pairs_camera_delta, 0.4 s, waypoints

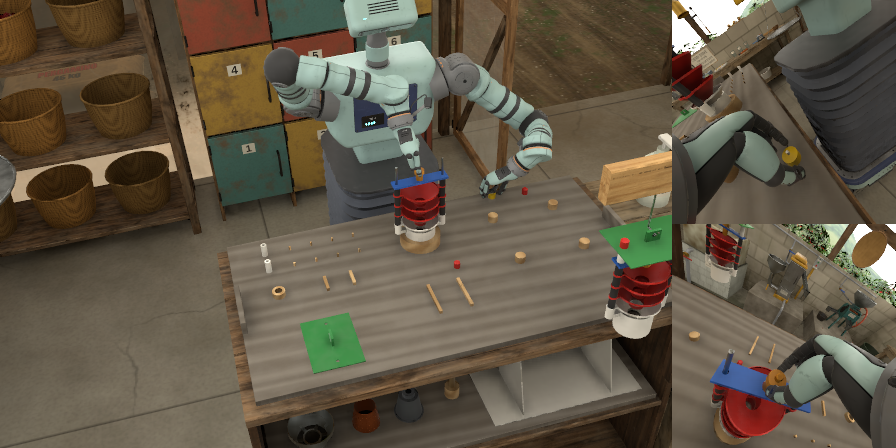R 210 -139 1850, 33 73 59, -3 64 -77, 12, tips 13 22 104, 13 55 105, 5 38 54. L 454 -89 2121, 1 60 80, 97 -20 14, 22, tips 13 -15 104, 12 -64 105, 6 -36 62. Base. Camera 1306, -8 -78 -62

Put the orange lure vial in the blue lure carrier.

R: position x=+2 y=+14 z=+12 rotation rx=+0.0 ry=-0.1 rz=+0.0 grip=-12 thumb thumb_x=+1 thumb_y=+7 thumb_z=-2 index index_x=+1 index_y=-6 index_z=-1 middle middle_x=+0 middle_y=+0 middle_z=+0 | L: position x=+0 y=+0 z=+0 rotation rx=-0.1 ry=+0.0 rz=+0.0 thumb thumb_x=+0 thumb_y=+0 thumb_z=+0 index index_x=+0 index_y=+1 index_z=+0 middle middle_x=+0 middle_y=+0 middle_z=+0 | base forward=+0 left=+0 turn_left=+0.0
